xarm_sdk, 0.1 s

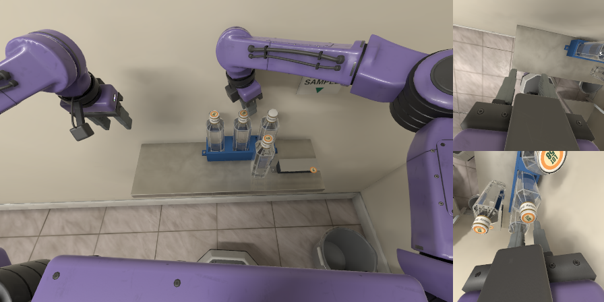R 551 -41 251, 15 -22 -96, 85 52 1, 21. L 433 294 302, 21 2 -98, 8 -100 0, 44. Base. Head 3 59. Camera 118 4 706, 52 3 -85, 5 -100 0
right.set_servo_cartesian([550.8, -41.2, 251.2, 179.4, 15.5, 121.3])
right.set_gripper_position(189)
left.set_servo_cartesian([433.2, 294.5, 302.3, 179.9, -12.3, 4.9])
left.set_gripper_position(399)
base.move(0.0, 0.0, 0.0)
head.move(2.9, 58.5)

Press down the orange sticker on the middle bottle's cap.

right.set_servo_cartesian([548.5, -38.0, 252.3, 178.4, 10.5, 110.1])
left.set_servo_cartesian([433.3, 294.4, 302.3, 179.9, -12.3, 4.9])
head.move(2.8, 58.5)
